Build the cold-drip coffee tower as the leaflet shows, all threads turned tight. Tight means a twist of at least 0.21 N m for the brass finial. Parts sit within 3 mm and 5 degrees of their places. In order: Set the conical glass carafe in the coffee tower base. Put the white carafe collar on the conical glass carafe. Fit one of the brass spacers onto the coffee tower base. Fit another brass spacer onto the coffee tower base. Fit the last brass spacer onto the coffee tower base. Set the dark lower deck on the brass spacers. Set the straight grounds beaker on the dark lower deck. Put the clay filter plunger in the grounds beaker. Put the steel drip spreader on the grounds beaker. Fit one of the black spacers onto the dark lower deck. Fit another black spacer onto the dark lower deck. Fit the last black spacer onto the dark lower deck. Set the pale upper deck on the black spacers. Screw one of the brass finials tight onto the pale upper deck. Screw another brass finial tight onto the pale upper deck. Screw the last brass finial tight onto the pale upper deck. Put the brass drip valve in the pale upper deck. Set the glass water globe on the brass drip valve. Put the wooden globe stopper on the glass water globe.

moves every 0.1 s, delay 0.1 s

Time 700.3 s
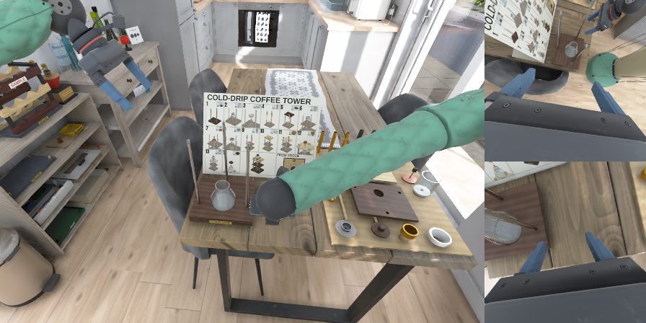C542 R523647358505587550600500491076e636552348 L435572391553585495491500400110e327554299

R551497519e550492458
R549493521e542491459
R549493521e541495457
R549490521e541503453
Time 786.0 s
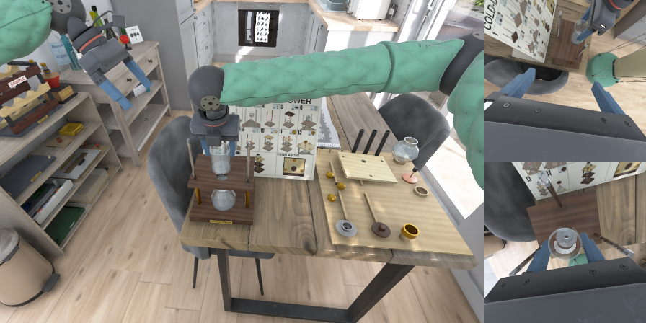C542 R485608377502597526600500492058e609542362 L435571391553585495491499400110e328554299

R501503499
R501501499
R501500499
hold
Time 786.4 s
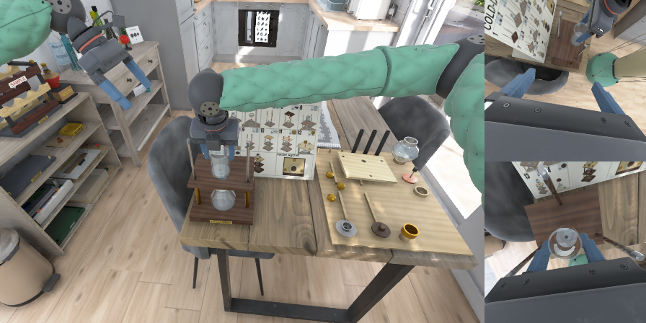C542 R484609376502597526600500492058e609543362 L435571391553585495491500400110e327554299

hold
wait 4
R502498499
R503499499
hold
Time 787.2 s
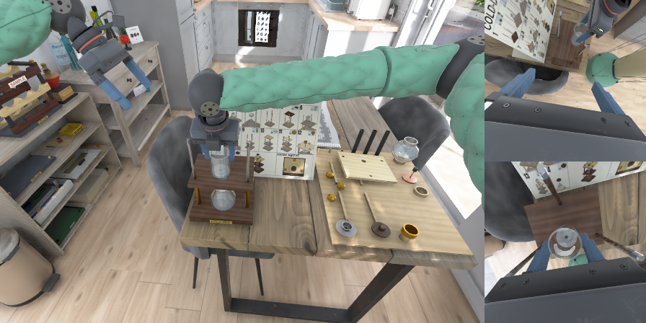C542 R485609377502597526600500492058e609543362 L435571391553585495491499400110e328554299

hold
hold
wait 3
R501499499
R500501499501500500500e495502502
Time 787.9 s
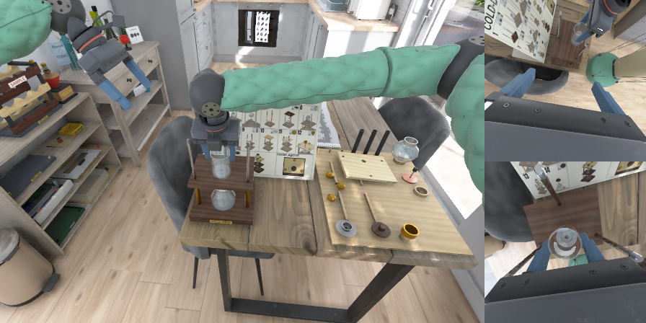C542 R485610377502597526600500492058e609543362 L435571391553585495491499400110e328554299

R500503498e495502502
R500503498
R501504499
R502503499
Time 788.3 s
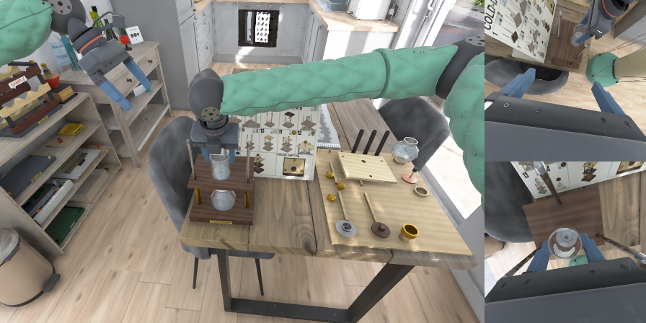C542 R485612376502596526600500492058e609544362 L435572391553585495491499400110e328554299

R502502499
hold
hold
hold
R501501499
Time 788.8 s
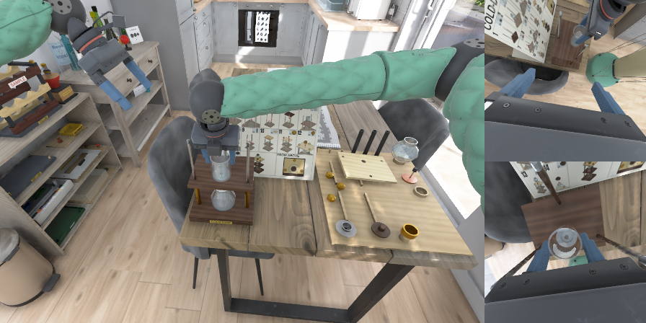C542 R485613376502596526600500492058e609544362 L435572391553585495491500400110e327554299

R501504499
R501504499
R501502499500500500514
hold
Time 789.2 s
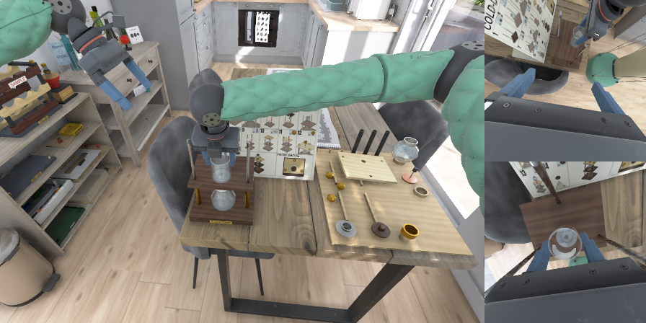C542 R485615376502596526600500492058e609545362 L435572391553585495491499400110e327554299

hold
hold
hold
hold
hold
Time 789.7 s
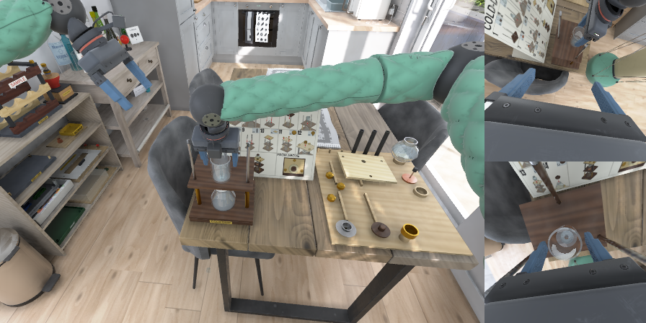C542 R485615376502596526600500492072e609546362 L435572391553585495491499400110e327554299

hold
R501490497
R501481494
R501469491e498487499
R502460489e499481498
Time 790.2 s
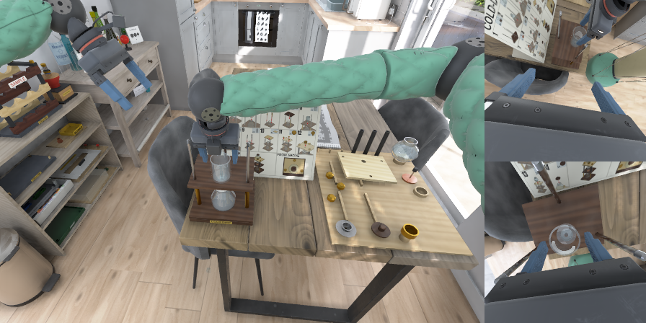C542 R485608374502596526600500492072e609542361 L435572391553585495491499400110e327554299

R505455489e502479496
R509456489500501500468e507480494
R516458491498502501500e513483491
R524461494497503501500
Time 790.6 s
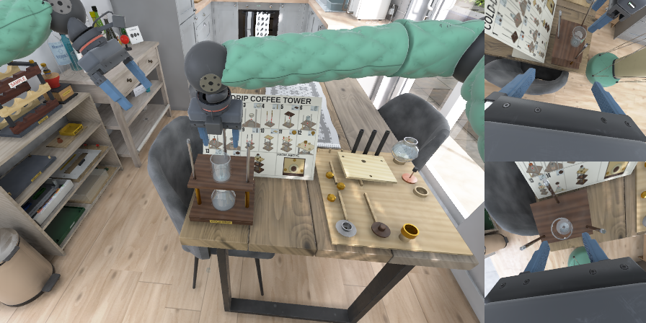C542 R487591371502596526600500491053e611533360 L435571391553585495491500400110e328554299

R537470500496505501500
R547483504494507501500
R552493508493508502500e544510477
R554501510494508501500e545511475
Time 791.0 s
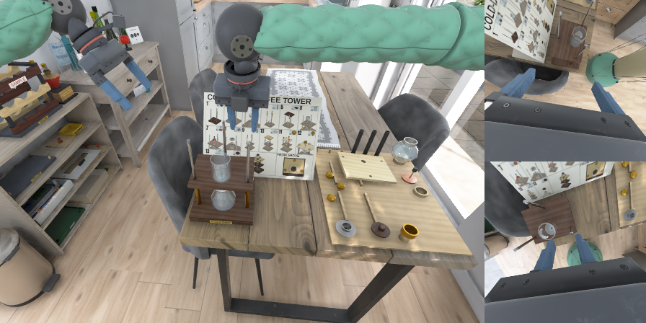C542 R504581372502598519599501483040e626530352 L435572391553585495491500400110e328554300

R554505511494507501500
R552506511494506501500
R552507511495507501500
R552509511495507501500e534515473
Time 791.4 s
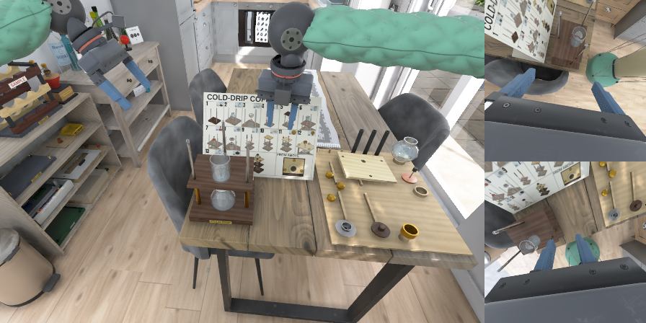C542 R526584377502600510596501473040e645535340 L435572391553585495491500400110e327554299

R552510510495506501500e532512472
R554511510496505501500e530512471
R553512510498503500500
R551513510499501500500
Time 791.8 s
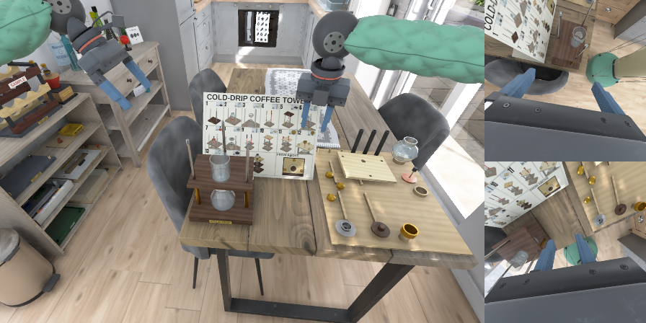C542 R549589382500600503594501465040e660540326 L435571391553585495491500400110e327554299

R550515510
R551515510500501500500
R550516509e518510475
R550517509e516509476
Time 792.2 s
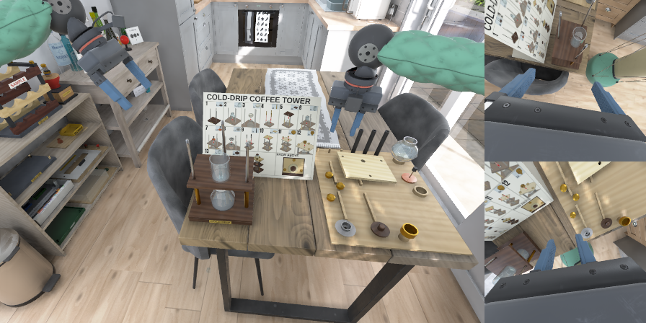C542 R571596387500600502593501464040e672547312 L435571391553585495491499400110e327554300

R550518509499500499500e514507478
R550518509499501499500
R550517510
R549517509500501500500
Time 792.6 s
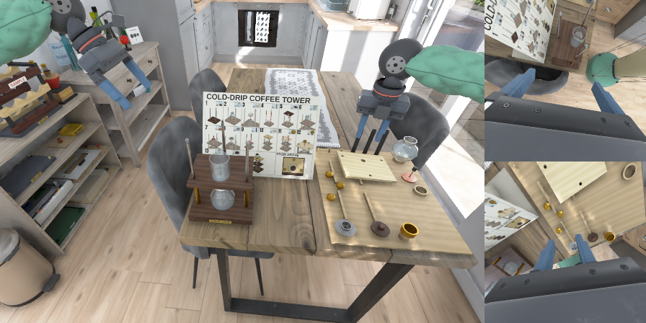C542 R593604391500600501593500463040e679550300 L435571391553585495491499400110e327554300

R548519509
R548519510
R549520510e503504492
R547519510e503502493
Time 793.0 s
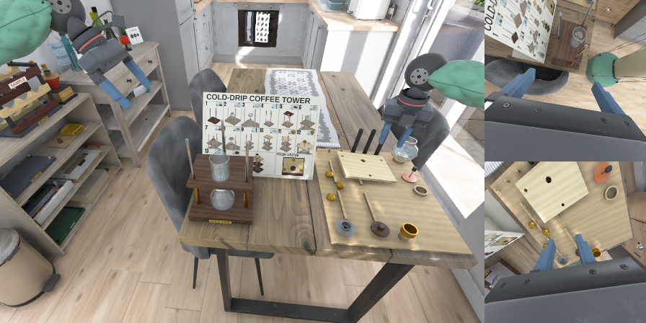C542 R614613396500600501593500462040e684554290 L435571391553585495491499400110e326554300

R548520510500501500500
R548522511
R547522512
R545523512
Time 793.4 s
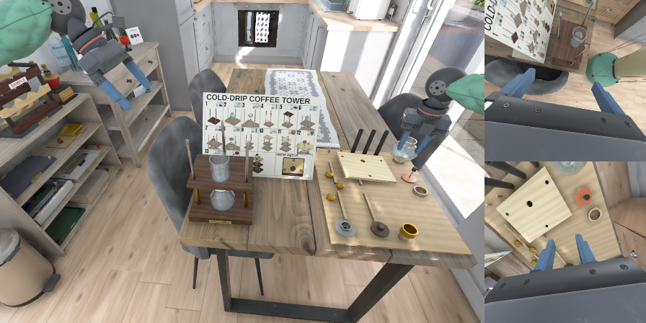C542 R635623401499600500592501461040e686556285 L435571391553585495491499400110e326554300

R543525511500500499500
R539526510
R525522506e496503511
R511517502
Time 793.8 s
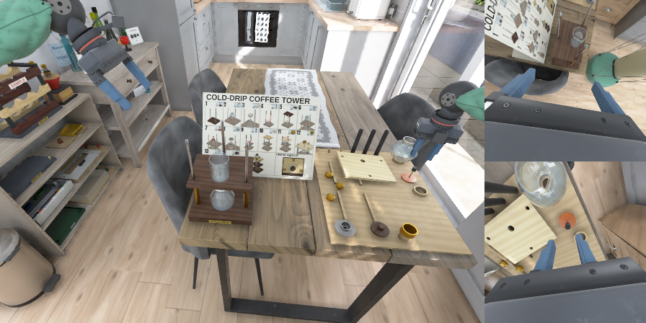C542 R653635406500600500592500461040e686558285 L434571391553585495491499400110e326554300

R503508500
R500501499
hold
hold
hold
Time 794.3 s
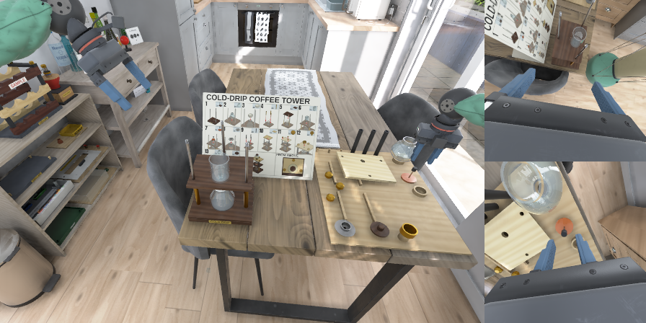C542 R655639407500600500592500461040e686559285 L434572391553585495491499400110e326554300

hold
hold
R497497499
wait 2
R499498499
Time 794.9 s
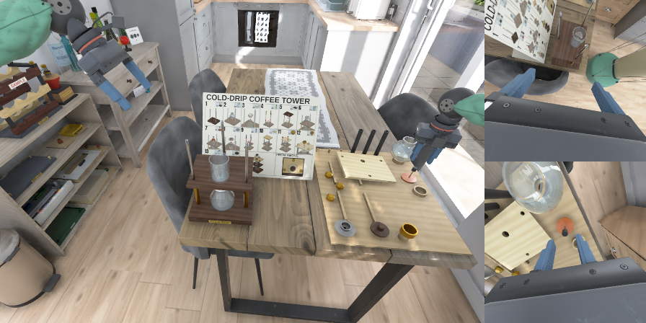C542 R654639407500600500592500461040e686559286 L434572391553585495491499400110e326554300

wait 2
R499501499
R499504499
R499509500
R499514500
R499517499
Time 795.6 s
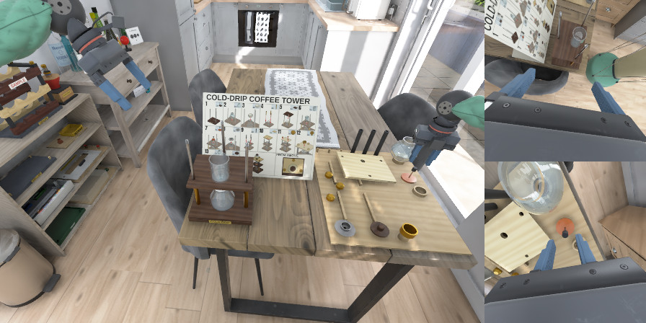C542 R654641407500600500592500461040e685559286 L434572391553585495491499400110e326554300

R499518499
R499512499
R499507499
hold
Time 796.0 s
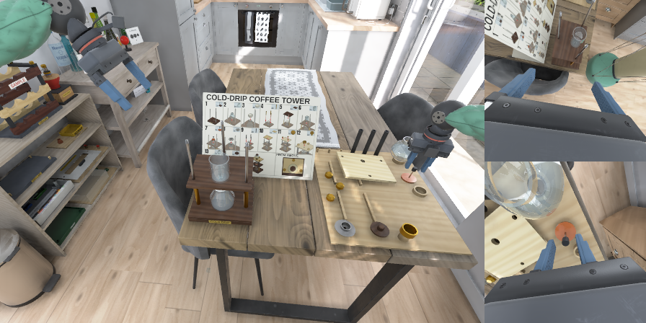C542 R654649407500600500592500461040e685561288 L434572391553585495491499400110e326554300

hold
R499498499500500500469
hold
hold
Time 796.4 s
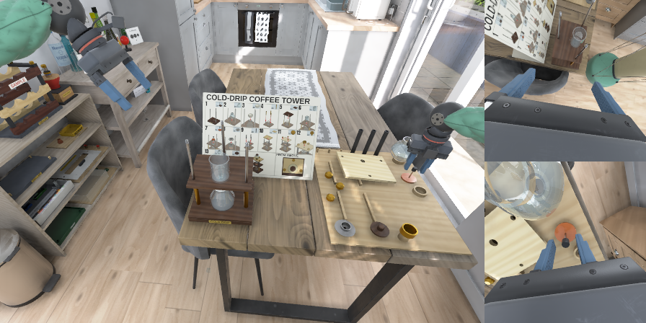C542 R654650407500600500592500461040e685561288 L434572391553585495491499400110e326554300

hold
hold
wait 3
R499490499
R495482498
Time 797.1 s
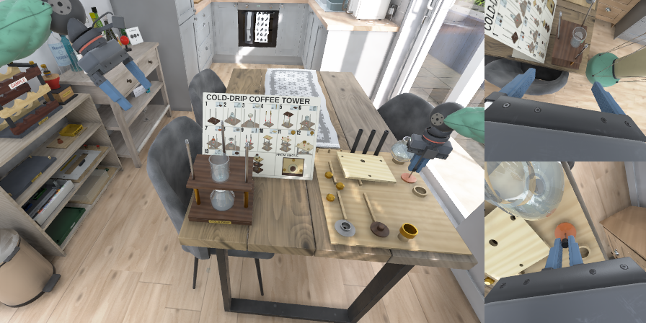C542 R654650407500600500592500461013e685562288 L434572391553585495491499400110e326554300

R481476497
R466475495500501500500e496494511
R454476494
R448480494
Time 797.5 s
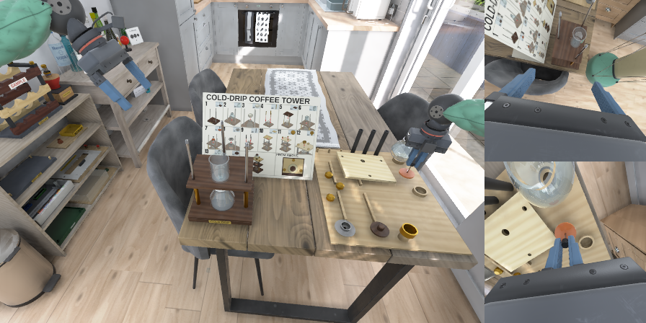C542 R644641406500600500592500461013e684559288 L434571391553585495491499400110e326554300

R445482495
R446482496500501500500
R446481497e488496526
R445480497e486494529
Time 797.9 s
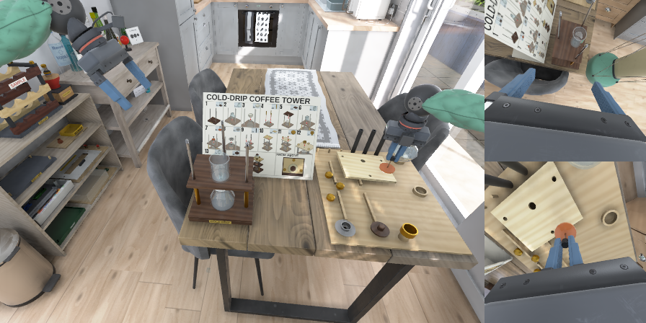C542 R621633404501600500592500460013e682558295 L435571391553585495491499400110e326554300

R445478498e484495531
R447479498e483497531
R447478499500501501500e481495532
R445478499
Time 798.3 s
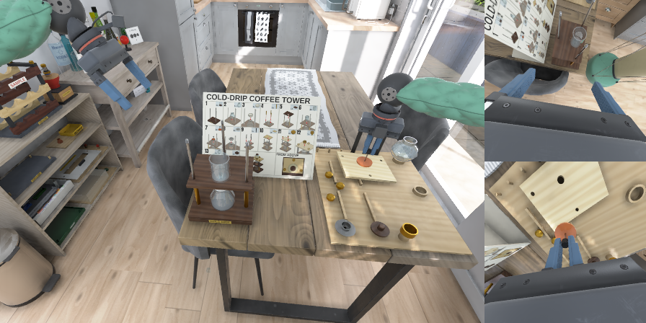C542 R601626404501600500592499460013e678556303 L435571391553585495491499400110e326554300

R448479499
R448479499
R446478499e472492537
R446478498e471491537 Le504499504
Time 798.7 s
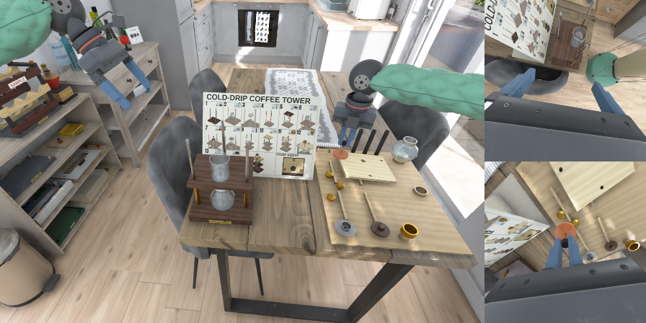C542 R576616403500600500591500459013e667552319 L435571391553585495491499400110e327554300

R446478496e469491536
R446479494
R448482491500501500500
R447482490
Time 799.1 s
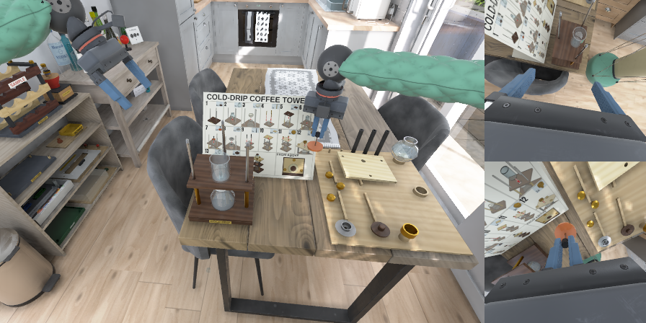C542 R553608402500600500591500459013e656548332 L435571391553585495491499400110e327553299

R447482489e466493531
R448483486e464491530
R448484483e464491528
R449485481e463494527
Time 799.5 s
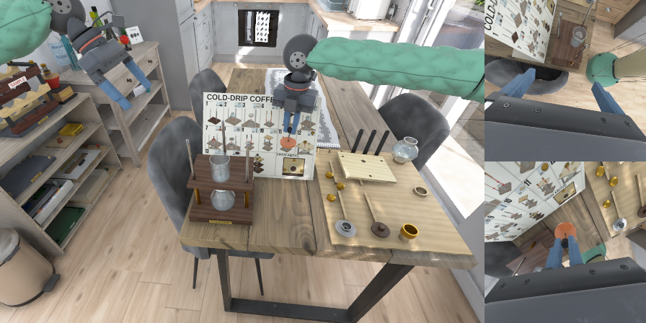C542 R532602397500600500591500458013e646545340 L435572391553585495491499400110e327553299

R451486479e463494525
R451487477e462494524
R451488476e461495523
R452489476e459495522
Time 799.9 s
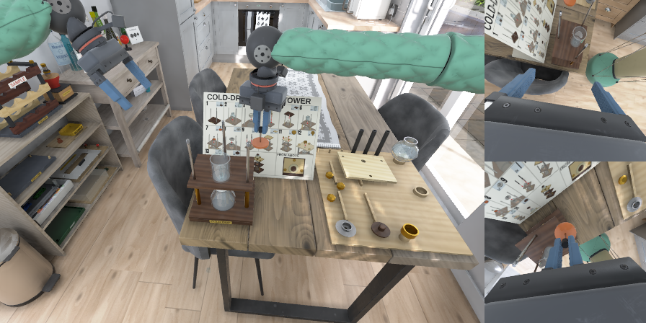C542 R507596387501600500591500458013e627540353 L435572391553585495491499400110e327553299

R453491475e457496521
R455494476e459498519
R467499482
R481504489
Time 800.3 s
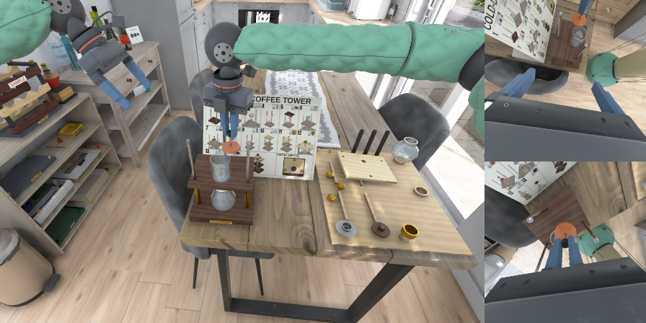C542 R490593379501600500591499458013e614537359 L435572391553585495491499400110e327553299

R493506495
R499505498
R502503499
R501502499
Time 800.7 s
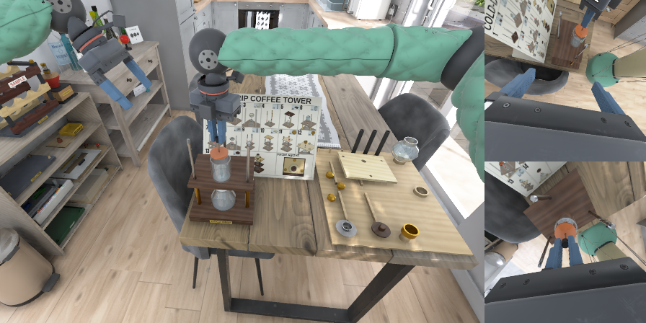C542 R484595376500600500591500458013e610538361 L435571391553585495491499400110e328553299

hold
hold
hold
hold
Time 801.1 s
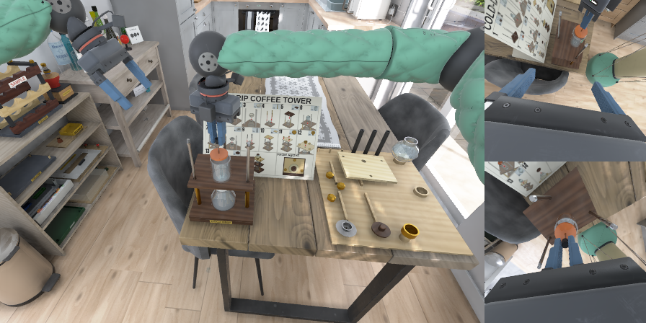C542 R484596376500600500591500458013e610539361 L435571391553585495491500400110e327553299

hold
hold
R502499499
R503499498
R503499498
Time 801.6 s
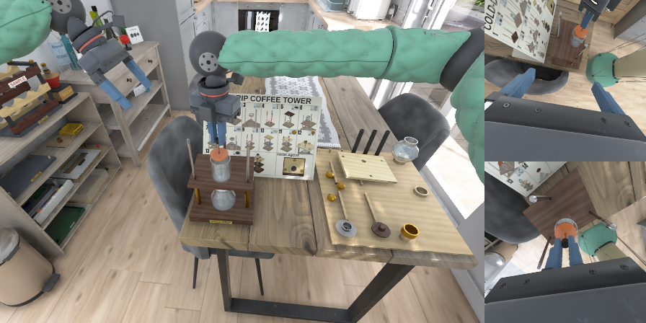C542 R484596376500600500591500458013e610539361 L435571391553585495491500400110e327553299

hold
hold
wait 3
R501501499
R501503500
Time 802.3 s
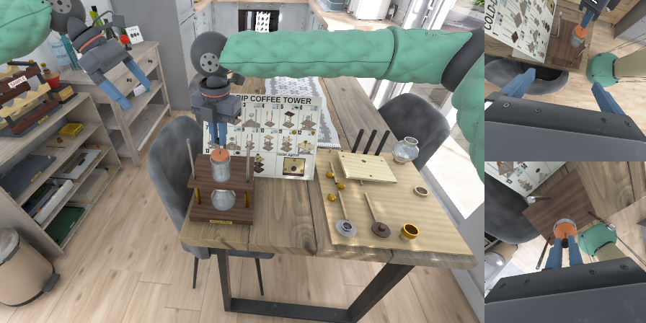C542 R485597376500600500591500458013e610539361 L435571391553585495491499400110e327553299

R501504500
R501504499
R501504498
R501504499
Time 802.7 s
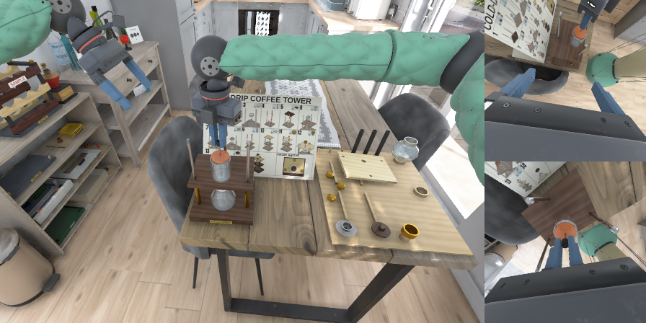C542 R485599376500600500591500458013e610540361 L435571391553585495491499400110e327553299

hold
hold
hold
R501506498
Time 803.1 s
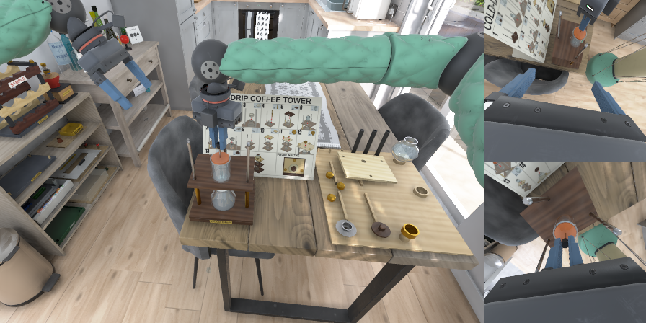C542 R485600376500600500591500458013e610541361 L435571391553585495491499400110e327553299

R501515498
R502524499e499513502
R502527500
R501525499
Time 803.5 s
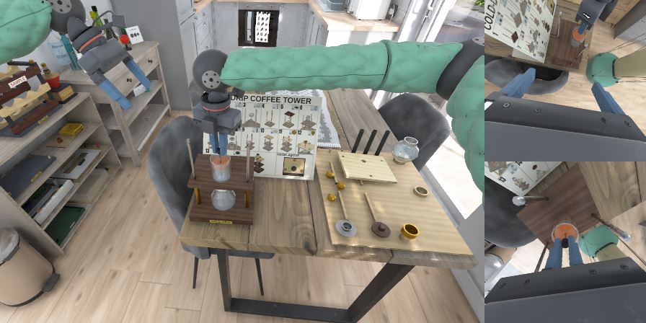C542 R485606376500600500591500458013e610544361 L435571391553585495491500400110e327553299

R501518499
R501510499
R501503499501500501510
R501500498501500501507
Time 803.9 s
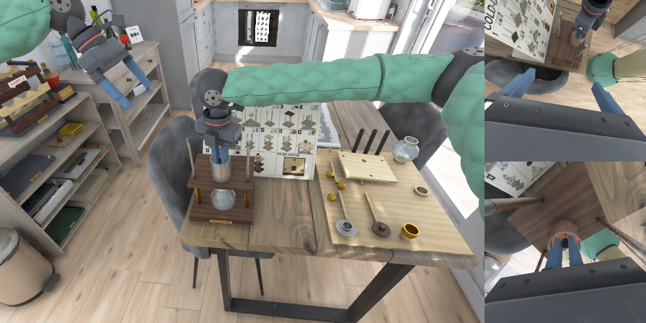C542 R485615376500600500591500458013e610548362 L435571391553585495491499400110e327553299

R501500499500500500500
hold
hold
hold
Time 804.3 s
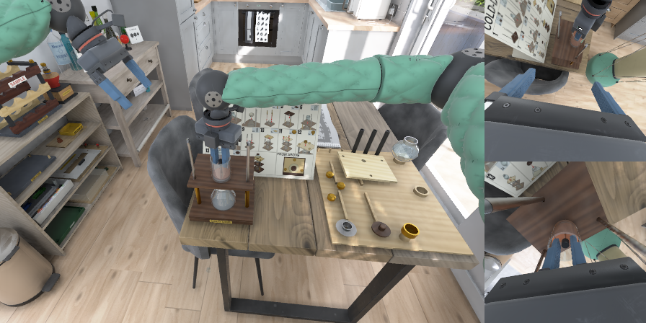C542 R485615376500600500591500458020e610548362 L435571391553585495491499400110e327553299

hold
R501490498
R501482498
R502476497
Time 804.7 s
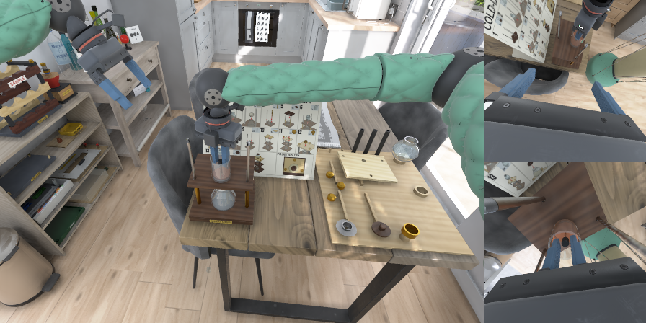C542 R485612376500600500591500458020e610547361 L435571391553585495491499400110e327553299

R505474493500500500530
R512479480e508492496
R519487467e516494493
R527496462e525499489
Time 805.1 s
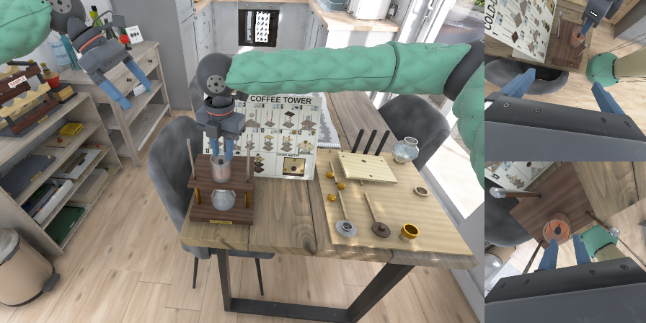C542 R488605370500600500591500458040e613544360 L435572391553585495491499400110e328554299

R533503462500499500500
R539510468
R544515476
R547520483
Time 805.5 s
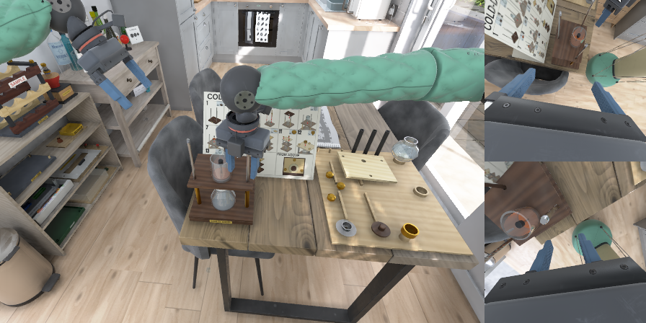C542 R503607356500600501591501459050e626544354 L435571391553585495491500400110e327553299

R547520489e541513473
R547521493499499500500
R548522495
R548523497
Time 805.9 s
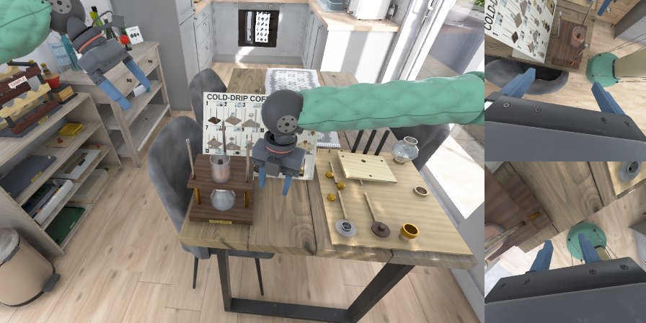C542 R522617352499600500592500460050e645549341 L435571391553585495491500400110e327553299

R548523498e537513464
R548522498e535510463
R549521498500499499500e534510461
R548521498e532510460
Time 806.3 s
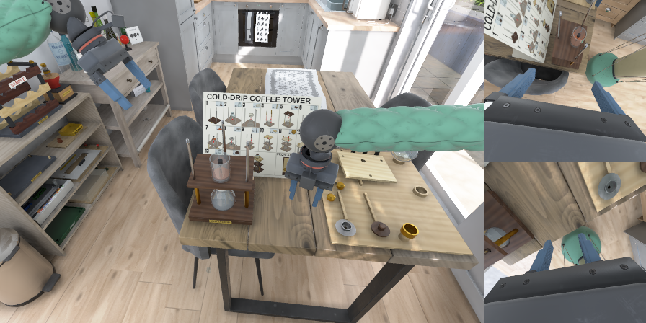C542 R543627351500600500592500460050e663555325 L435572391553585495491499400110e327554299

R548522499e530511459
R548520501e526508460
R548520501e524506460
R545520501e520504464
